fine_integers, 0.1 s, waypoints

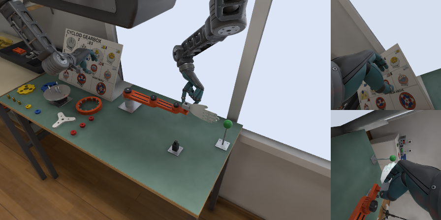R 302 -82 944, -67 0 -74, 1 -100 -1, 16, tips 15 25 124, 15 67 125, 7 45 62, -10 43 56. L 221 398 1019, 50 15 -85, -81 -25 -53, 52, tips 15 -14 124, 24 -81 126, 7 -80 125, -10 -40 66. Base. Camera -370 -406 1555, 63 41 -66, 55 -84 0
30214,-8162,94425,-29235,-238,11318,1596,1474,2505,12410,1539,6669,12538,653,4533,6228,-1005,4292,5551,22134,39836,101857,-21402,15794,-4535,5185,1474,-1350,12434,2378,-8055,12557,657,-8015,12516,-1022,-4004,6599,0,0,0

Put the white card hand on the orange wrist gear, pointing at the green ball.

30257,-8196,94457,-29240,-251,11311,26,1583,3854,12098,1685,5184,12141,652,4468,6250,-1003,4260,5575,22061,39836,101825,-21361,15922,-4505,5218,1454,-1324,12434,2376,-8073,12558,649,-8013,12514,-1024,-4041,6518,19,-35,-3
